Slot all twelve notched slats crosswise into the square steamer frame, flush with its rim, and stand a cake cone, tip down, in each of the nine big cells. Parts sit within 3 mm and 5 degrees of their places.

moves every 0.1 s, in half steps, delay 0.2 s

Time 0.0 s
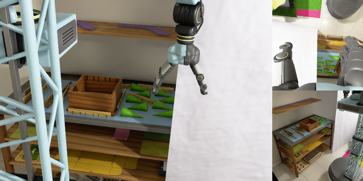C525 R544610487500600500400500510152t500408676i530590678m500590678r470590678e517433456

hold
Ri500503499r500503499
Ri500513494r500513494
Ri500520490r500520490
Ri500528483r500528483
Ri500522485r500522485
Ri500512491r500512491
Ri500506494r500506494
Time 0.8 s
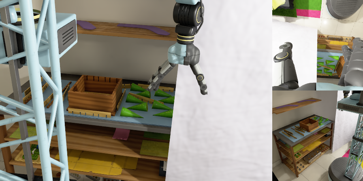C525 R544610488500600500400500510152t500407676i530615665m500590678r470615665e517433456

hold
hold
R492486497t500504500m500497500
R481464492t500507500m500493500
R466440481t500510500m500490500
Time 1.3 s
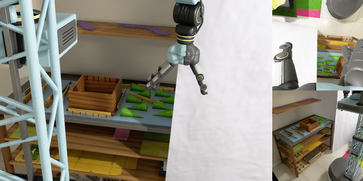C525 R544610487500600500400500510152t500407676i530619662m500590678r470619662e517433456

R455424470t500510499m500490499
R457428470t500510499m500490499
R470448479t500508500m500490500
R485472489t500507500m500489500
R496490496t500506500m500489500
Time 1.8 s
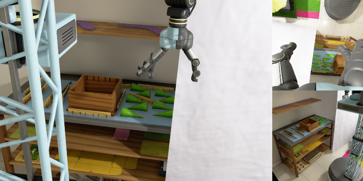C525 R534594482501600500400501510129t500422676i530619662m500575678r470619662e506419449

Rt500507500m500489500
Rt500507500m500489500
Rt500508499m500488500
Rt500508500m500488500
R500506500t500509500m500488500
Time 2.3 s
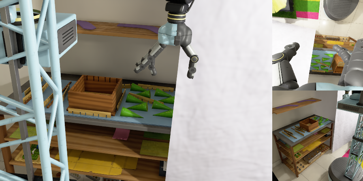C525 R533591481500600500400500510104t500431676i530619662m500558678r470619662e503416446

R500514500t500509500m500489500e498514502
R500524500t500509500m500488500e496526500
R500534500t500509500m500488500e496536498
R500542500t500509500m500488500e500542500
R500550500t500510500m500488500e504548504
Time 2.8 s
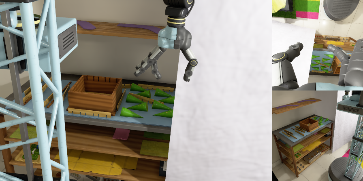C525 R533595481500600500400500510075t500443676i530619662m500541678r470619662e503419447

R500552500t500511500m500488500e505548506
R500550500t500512500m500488500e505548506
R498542500t500512500m500490500e500542500
R498538500t500512500m500495500e498540498
R500540498t500512500m500497500e498540500
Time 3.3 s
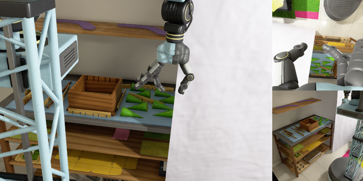C525 R533609481500600500400500510042t500457676i530619662m500523678r470619662e504431448

R500544498t500513500m500498500e502544502
R500542500t500513500e500542500
R500542500t500502499m500497499e500542500
R500540500t500504498i500503497m500491497r500503497e498540498
R500540500t500508496i500499500m500485494r500499500e498542498
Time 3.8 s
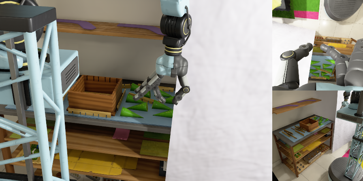C525 R533620481500600500400500510020t500474676i530619662m500518678r470619662e504442448

R500542500t500501500i500506495m500502501r500506495e498542498
R500546500t500502501e502546502
R498542500t500500502e500542500
R500540500t500502501e500540500
R500538500t500502499i500500499m500495498r500500499e498540500
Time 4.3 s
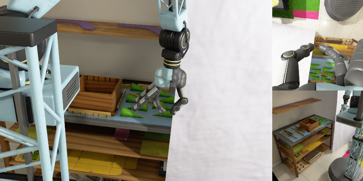C525 R533632481500600500400500510015t500477675i530622659m500515677r470622659e504454448

R500542500t500502500i500501499m500501500r500501499e500542500
R500542500i500501499r500501499e500542498
R500540500e500542498
R500536500e496538498
R500530500e493534493
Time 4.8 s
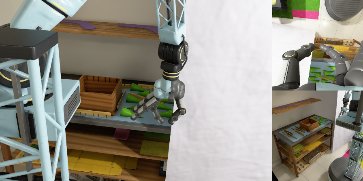C525 R533642481500600500400500510014t500480675i530625657m500517678r470625657e504465447

R498520500e495522494
Re498510498
hold
hold
hold
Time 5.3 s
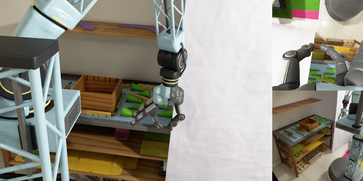C525 R533648481500600500400500510014t500480676i530625657m500518678r470625657e503472446

hold
R500500500e496502496
Re493504491
Re491506489
R500498500e489506489
Re487508487
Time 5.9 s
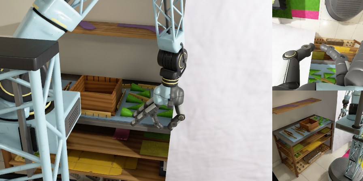C525 R533648481500600500400500510014t500480676i530625657m500518678r470625657e503473446

Re484510483
Re482512482
Re480514480
Re478516480
R500498500e476516480
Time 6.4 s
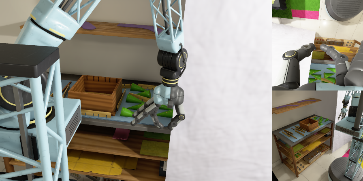C525 R533648481500600500400500510014t500480676i530625657m500518678r470625657e499475442

Re474518480
Re472520479
Re472522479
Re472522481
Re472522483
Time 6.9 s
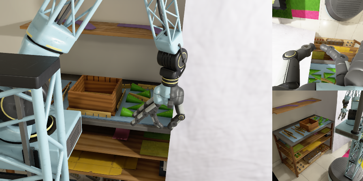C525 R533648481500600500400500510014t500480676i530625657m500518678r470625657e492480437

Re472524483
Re472524483
Re472524485
Re473524487
Re473526487
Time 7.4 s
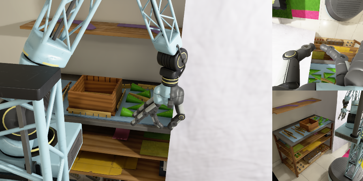C525 R533648481500600500400500510014t500480676i530625657m500518678r470625657e484486432

Re471526487
Re471528487
R498502500e471528489
Re471528489
Re471530491
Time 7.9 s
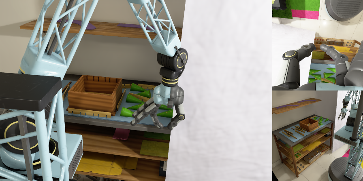C525 R533648481500600500400500510014t500480676i530625657m500518678r470625657e476492428

Re471530491
Re475526492
Re481520494
Re485518495
R500502498
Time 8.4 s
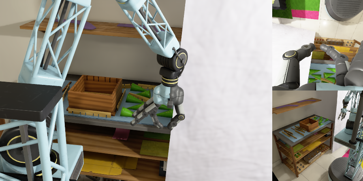C525 R533648481500600500400500510014t500480676i530625657m500518678r470625657e468500426

Re492512497
R500502500
hold
Re498504500
hold
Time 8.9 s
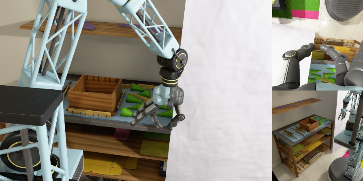C525 R533648481500600500400500510014t500480676i530625657m500518678r470625657e465503425

R500500500
hold
hold
R482502518502500500500
R458502540504500500500
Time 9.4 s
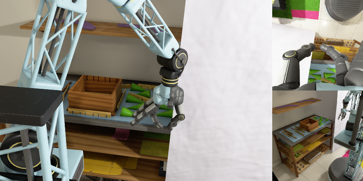C525 R533648481500600500400500510014t500480676i530625657m500518678r470625657e465504425

R432504565506500499500
R415504580508500499500
R406504589508500499500
R402504592510498501500
R402506592510498501500
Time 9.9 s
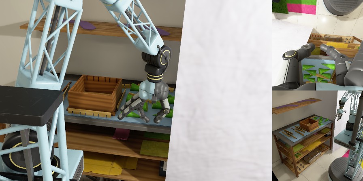C525 R518648496501600504400500510014t500480676i530625657m500518678r470625657e461503427

R404506592510500501500
R403504594510500501500
R403504594510500501500
R403506594512498501500
R403506594512498501500
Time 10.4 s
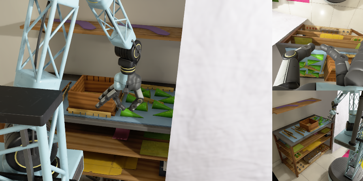C525 R492650521501599512400500510014t500480676i530625657m500518678r470625657e456502434

R402504592510500501500
R404504592510500501500
R406506591510500501500
R408506589510498501500
R410506589510498501500e499518556
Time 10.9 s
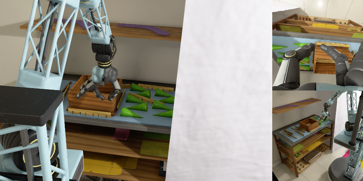C525 R466651546501598521400499509014t500480676i530625657m500518678r470625657e454505445

R412506587510500501500e495520557
R414506585510500501500e484520560
R412506585510500499500e474520561
R412508587510500499500e470522563
R412510587510500501500e464526564
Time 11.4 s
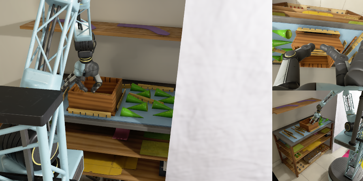C525 R442653569501596528400498509014t500480676i530625657m500518678r470625657e452509461

R410510589512498501500e458528566
R406510591512498501500
R407512593512500499500
R409516595510500499500
R407518593510500501500
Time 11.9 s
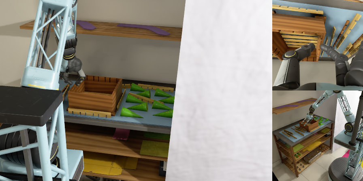C525 R418655593501593536400497509014t500480676i530625657m500518678r470625657e442517479

R411520595512500501500
R411522595512500501500
R411526595512500501500
R413528595512500501500
R411528595512500501500
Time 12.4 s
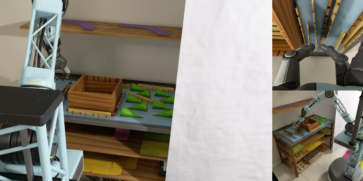C525 R393661618501590543400496509014t500480676i530625657m500518678r470625657e427530498

R413530595512500501500
R413532597512500501500
R415532597512500501500
R413532597512500503500
R416532592512500503500
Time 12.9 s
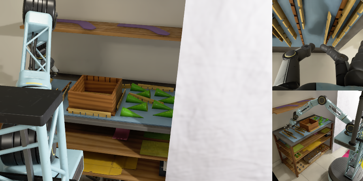C525 R369669643500586551401495509014t500480676i530625657m500518678r470625657e410550514

R422530588512500501500
R437524572510500501500
R457518552508500501500
R477508532508500501500
R493502515
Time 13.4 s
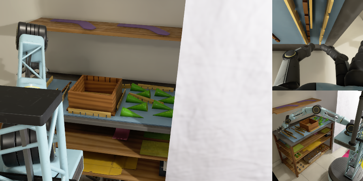C525 R348677665499582557401493509014t500480676i530625657m500518678r470625657e395578526

hold
R504500502
R502500502500500500500
hold
hold
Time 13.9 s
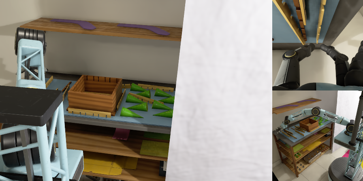C525 R346677668499581559401492509014t500480676i530625657m500518678r470625657e392584527

hold
R497522490
R492542483
R493550487
R497542494
R502526500
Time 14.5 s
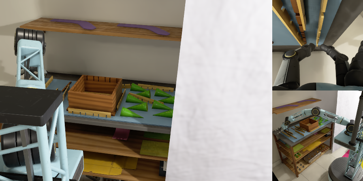C525 R345682666499581559401492509014t500480676i530625657m500518678r470625657e391584527

hold
hold
hold
Rt500501500m500499500
Rt500504500m500496500
